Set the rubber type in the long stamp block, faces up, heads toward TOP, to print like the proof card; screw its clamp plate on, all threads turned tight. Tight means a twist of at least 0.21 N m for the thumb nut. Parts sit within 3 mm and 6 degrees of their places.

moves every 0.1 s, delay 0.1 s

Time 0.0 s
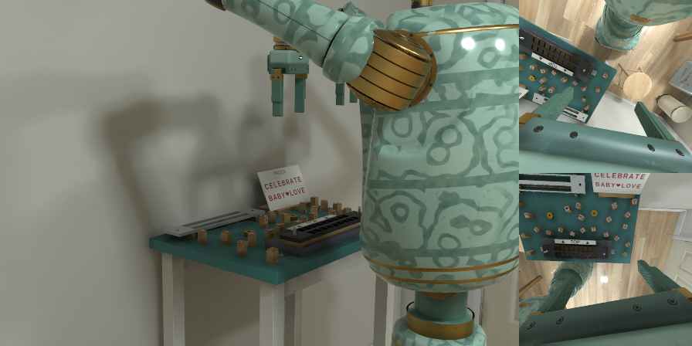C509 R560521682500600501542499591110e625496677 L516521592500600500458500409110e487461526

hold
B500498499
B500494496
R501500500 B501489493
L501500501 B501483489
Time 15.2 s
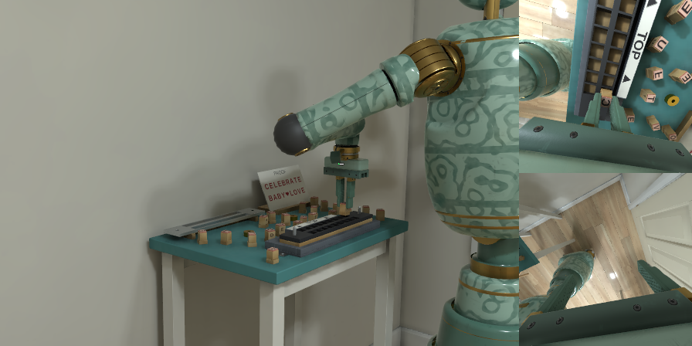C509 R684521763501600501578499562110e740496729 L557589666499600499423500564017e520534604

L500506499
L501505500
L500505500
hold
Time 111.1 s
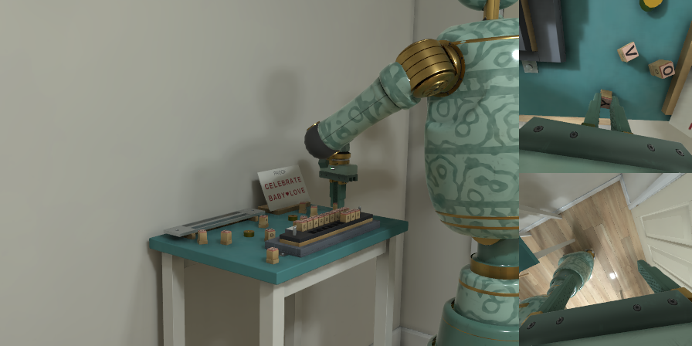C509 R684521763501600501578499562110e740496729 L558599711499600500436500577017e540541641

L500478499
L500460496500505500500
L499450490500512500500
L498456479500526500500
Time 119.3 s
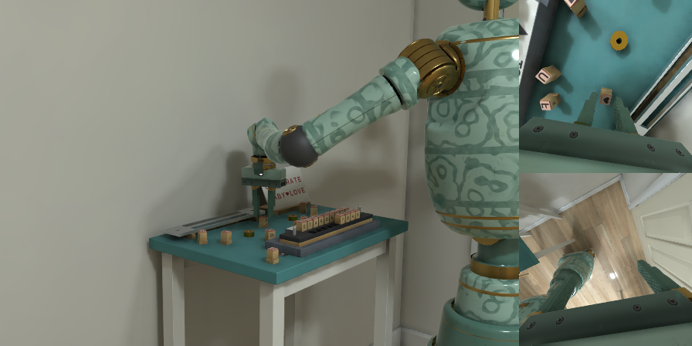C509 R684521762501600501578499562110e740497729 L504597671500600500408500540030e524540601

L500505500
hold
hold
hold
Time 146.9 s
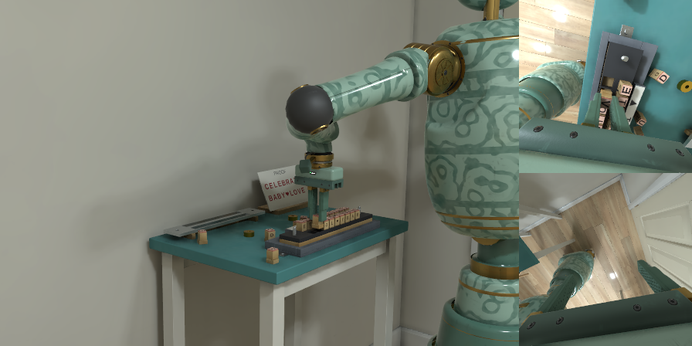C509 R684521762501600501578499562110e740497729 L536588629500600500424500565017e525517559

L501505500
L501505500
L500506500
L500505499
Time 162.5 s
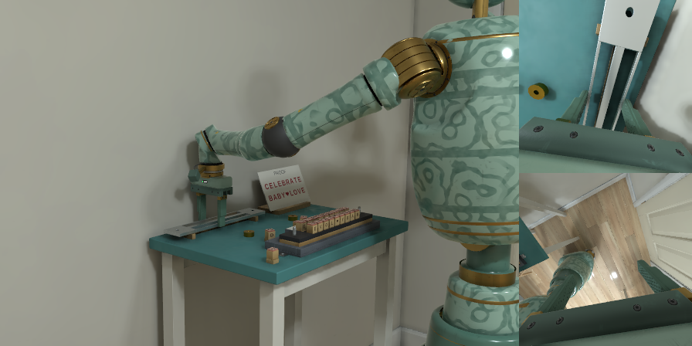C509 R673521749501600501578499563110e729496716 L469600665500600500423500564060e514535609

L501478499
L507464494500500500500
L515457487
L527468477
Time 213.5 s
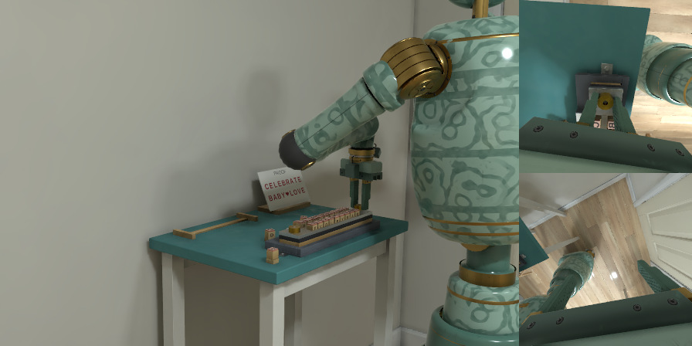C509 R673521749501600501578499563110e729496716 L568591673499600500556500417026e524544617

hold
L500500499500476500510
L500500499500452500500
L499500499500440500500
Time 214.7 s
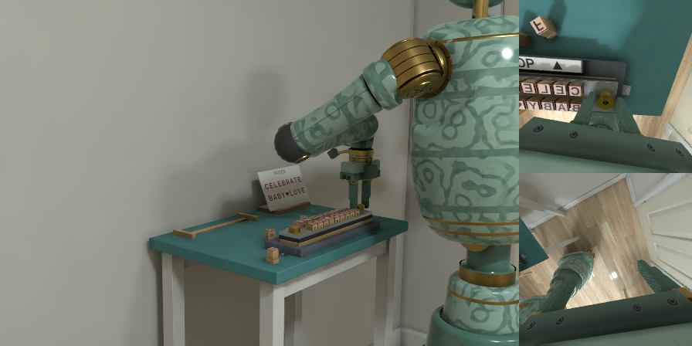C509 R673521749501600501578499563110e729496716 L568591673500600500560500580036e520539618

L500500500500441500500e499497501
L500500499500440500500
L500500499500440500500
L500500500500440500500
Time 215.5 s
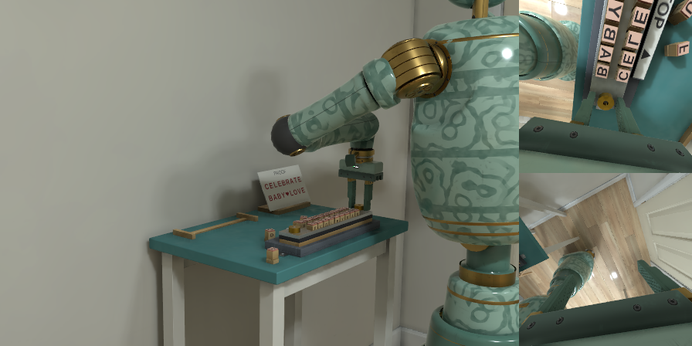C509 R673521749501600501578499563110e729496716 L568591673499600501412499548036e519535620

L500500500500441499500e499497501
L500500500500440499500
L500500499500440500500
L500499499500440500500
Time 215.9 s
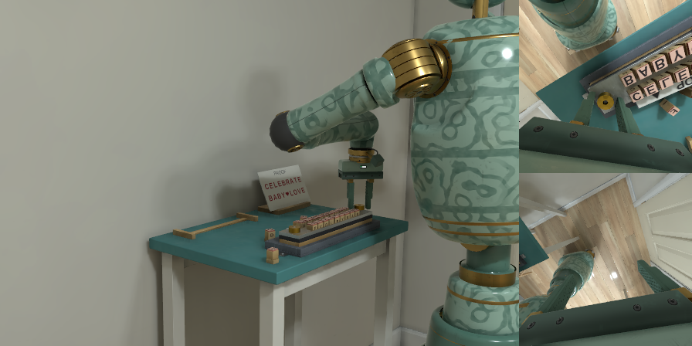C509 R673521749501600501578499563110e729496716 L568591673499600500403499476036e518533621

L501499499500440500500e499497501
L500500499500441500500
L501500500500445499500
L500500500500465499500
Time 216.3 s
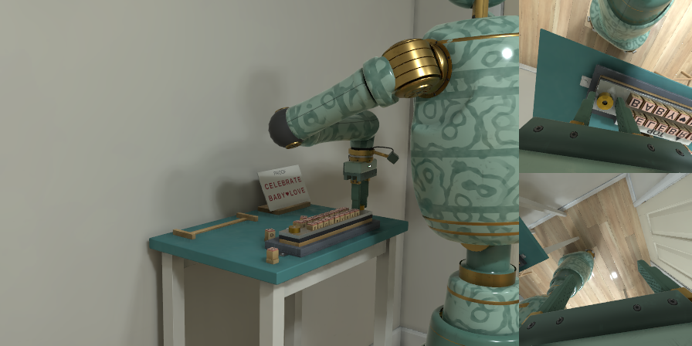C509 R673521749501600501578499563110e729496716 L568591673499600500463500407036e517531622

L500500500500489500464
L500499500500522500500
L500499500500548500500
L500499500500560500500e502507497
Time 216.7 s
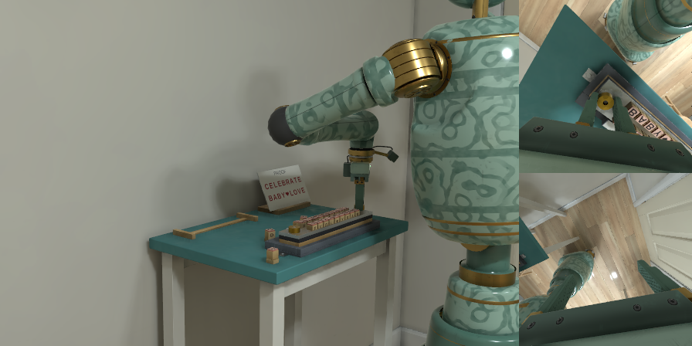C509 R673521749501600501578499563110e729496716 L568591673500600500463500407027e517531622

L500499500500562500500
L501499499500562500500
L501499499501560500500
L500499500500547500500
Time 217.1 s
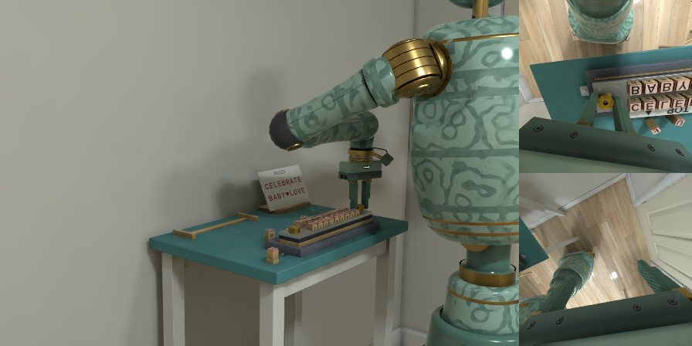C509 R673521749501600501578499563110e729496716 L568591673499600500405499470027e518533621

L500499500500531500500
L500499500500523500500e501504498
L501499499500521500500
L500499499500520500500
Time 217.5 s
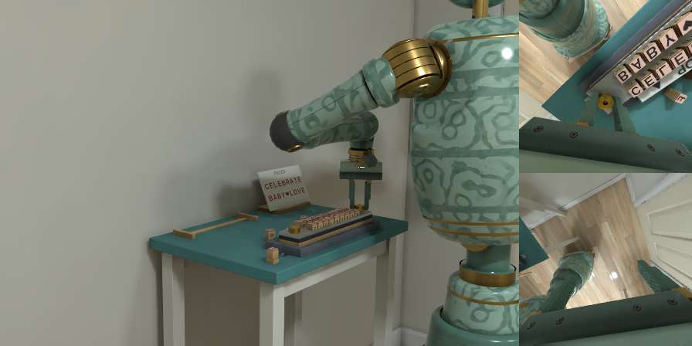C509 R673521749501600501578499563110e729496716 L568591673499600500401499515027e519534620

L500499500500523500500
L500499500500537500500
L500499500500553500500
L500499500500560500500e503507497
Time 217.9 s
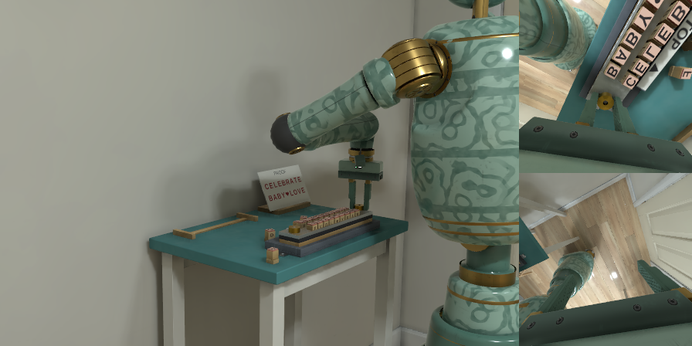C509 R673521749501600501578499563110e729496716 L568591673499600500418499557027e519535620

L500499500500561500500
L500499499500563500500
L500499499500562500500
L500499499500562500500e502506497
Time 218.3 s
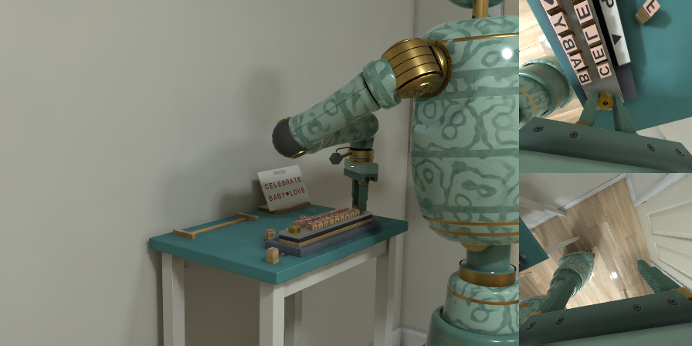C509 R673521749501600501578499563110e729496716 L568591673499600500493500600027e520537619

L500499500500562500500
L500499500500563500500
L500499500500562500500
L501499499500562500500e503506497
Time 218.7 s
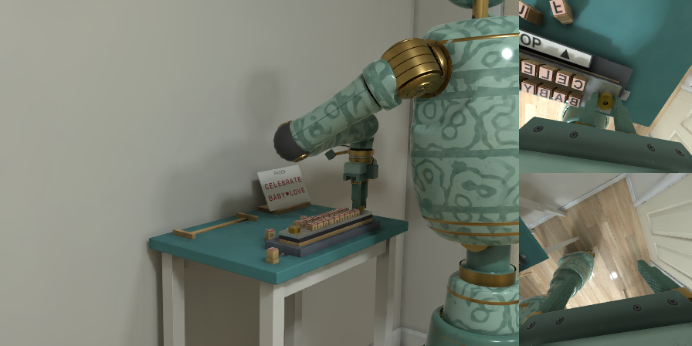C509 R673521749501600501578499563110e729496716 L568591673499600500565500576027e521539618

L500499499500563500500
L500499499500563500500
L500499500500563500500e503505498
L500499500500562500500
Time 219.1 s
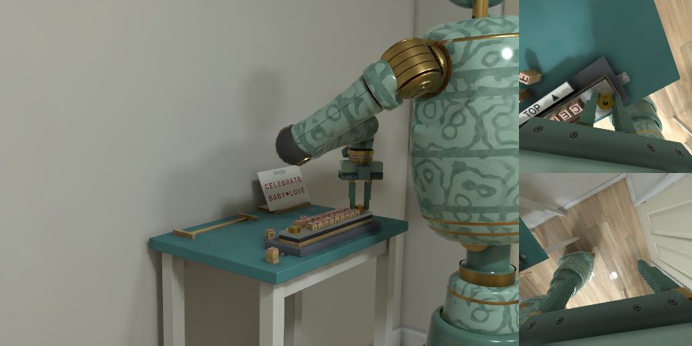C509 R673521749501600501578499563110e729496716 L568591673499600500600501496027e522541617

L500499500500563500500
L500499500500562500500e504506498
L500499500500558500500
L500499499500538500500
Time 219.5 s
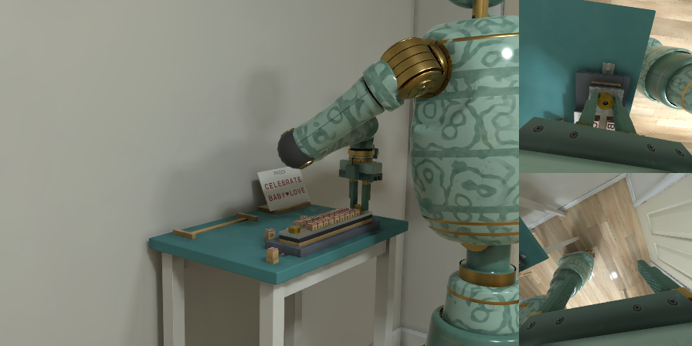C509 R673521749501600501578499563110e729496716 L568591673499600500560500420027e523544616

hold
hold
L500499499500500500500
hold
L500499500500496500510
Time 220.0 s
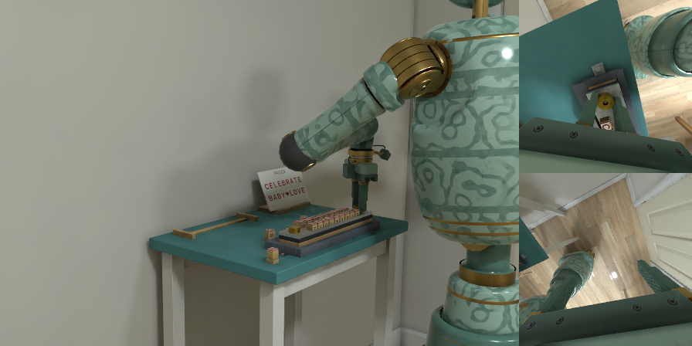C509 R673521749501600501578499563110e729496716 L568591673499600500530500405027e524544616

L500498500500475500509
L501497499500452500500
L500498499500440500500e497495502
L500499500500438500500
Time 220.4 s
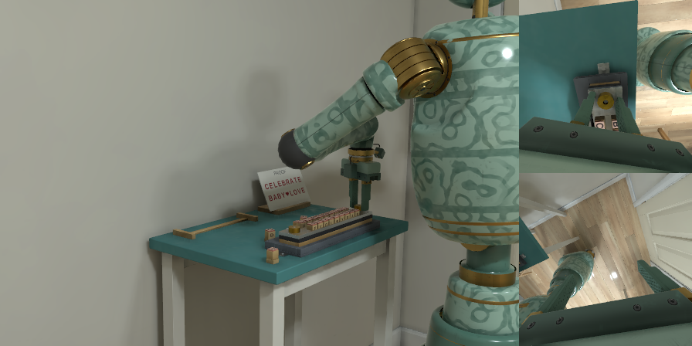C509 R673521749501600501578499563110e729496716 L568591673499600500569500428036e523542617

L500500500500438500500
L500499500500437500500
L501499499500438500500e498496502
L501499499500437500500
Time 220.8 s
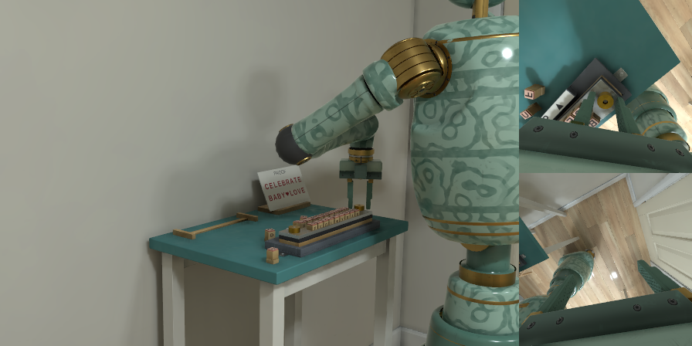C509 R673521749501600501578499563110e729496716 L568591673499600500600501508036e521540618

L501500499500437500500
L500500500500438500500
L500500500500437500500e498496501
L500500500500438500500
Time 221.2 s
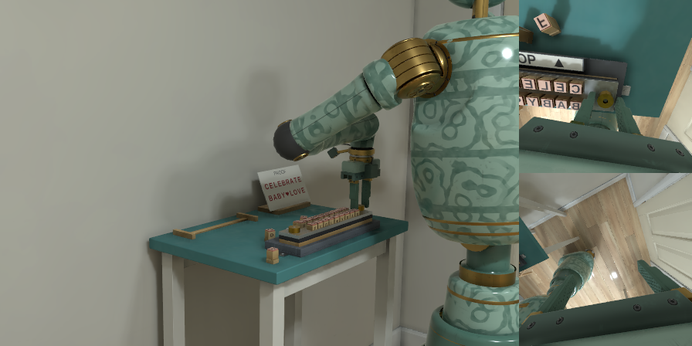C509 R673521749501600501578499563110e729496716 L568591673499600500565500576036e520538619

L500499500500438500500
L500499500500438500500
L500499499500437499500e498496501
L500500499500437500500
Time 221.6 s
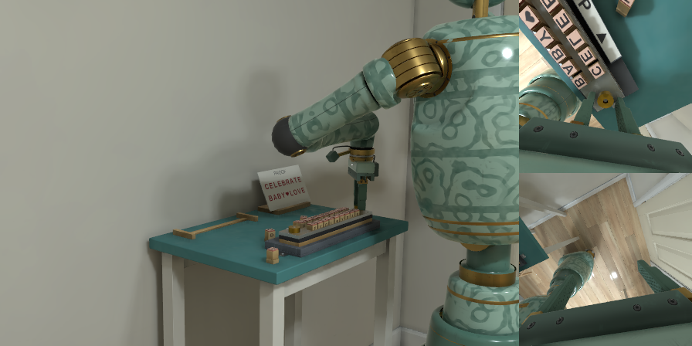C509 R673521749501600501578499563110e729496716 L568591673499600500471500596036e519536620

L500500499500437500500
L500499500500437500500
L500499500500438499500e498497501
L500499500500437500500
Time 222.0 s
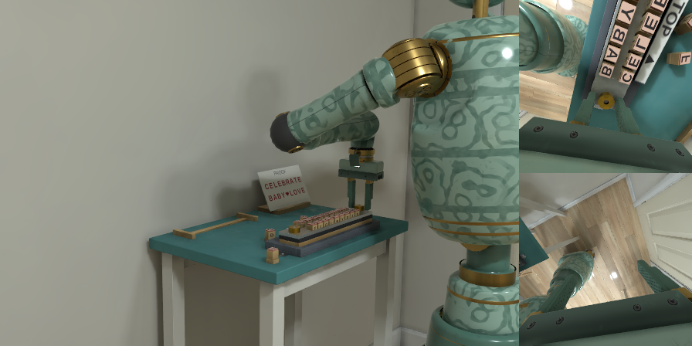C509 R673521749501600501578499563110e729496716 L568591673499600500407499537036e518533620

L500500499500438500500
L500500500500438500500
L500500500500437499500e499497500
L500500499500437499500
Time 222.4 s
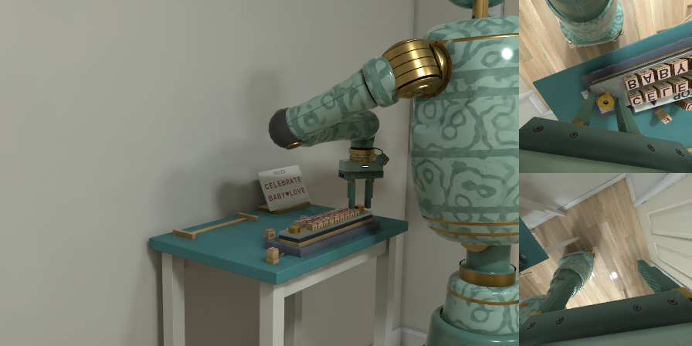C509 R673521749501600501578499563110e729496716 L568591673499600500413499451036e518531621

L500500499500437500500
L500499500500442500500
L500499500500463500500
L500500499500490500464
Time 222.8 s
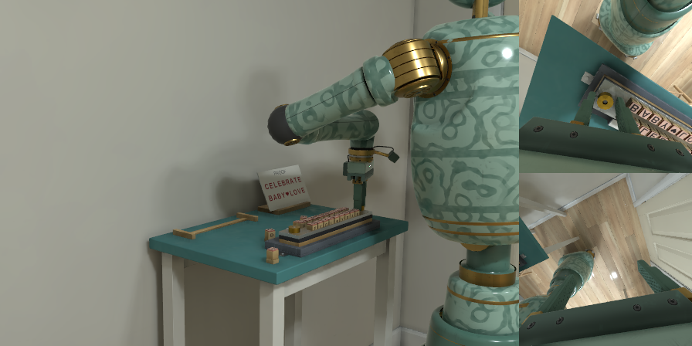C509 R673521749501600501578499563110e729496716 L568591673499600500472500404036e517529622

L500500499500522500500e501505498
L500499500500547500500
L500499500500560500500
L500499500500560500500
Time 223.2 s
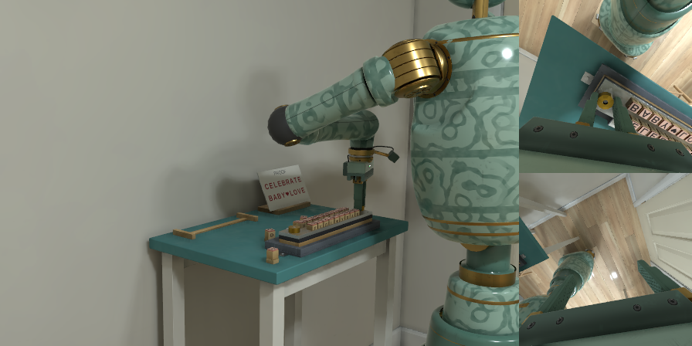C509 R673521749501600501578499563110e729496716 L568591673499600500443499418027e517531622

L500499500500546500500e502506497
L500499500500531500500
L501499500500523500500
L501499500500520500500
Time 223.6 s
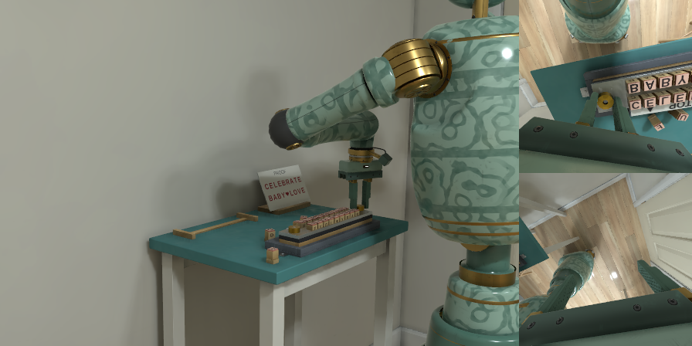C509 R673521749501600501578499563110e729496716 L568591673499600500407499464027e518533621

L501499500500520500500
L501499500500523500500
L501499500500537500500
L501499500500552500500
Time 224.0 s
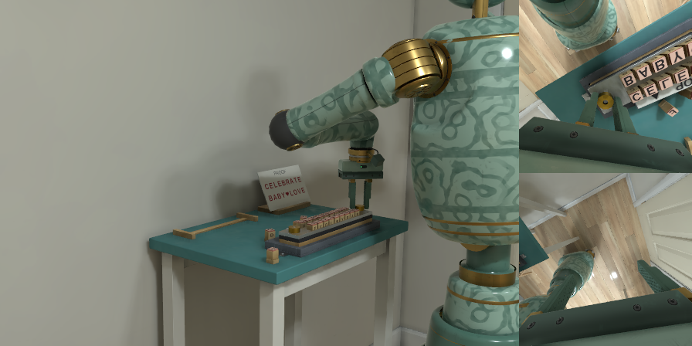C509 R673521749501600501578499563110e729496716 L568591673499600500400499497027e518533621

L501499500500561500500e502507497
L501499500500562500500
L501499500500562500500
L500499500500563500500
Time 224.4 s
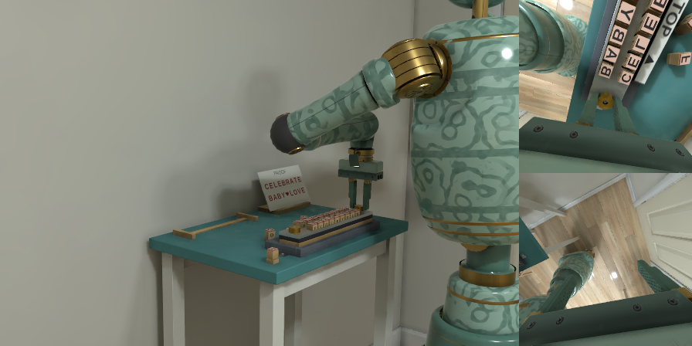C509 R673521749501600501578499563110e729496716 L568591673499600500424499565027e519535620

L500499500500563500500e503506497
L500499500500562500500
L501499499500562500500
L501499499500560500500
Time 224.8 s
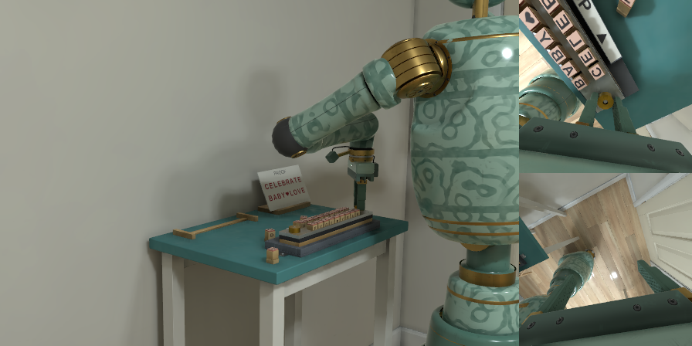C509 R673521749501600501578499563110e729496716 L568591673499600500514500599027e520537619

L500499499500547500500e502505498
L500499500500531500500
L500499500500522500500
L500499500500520500500
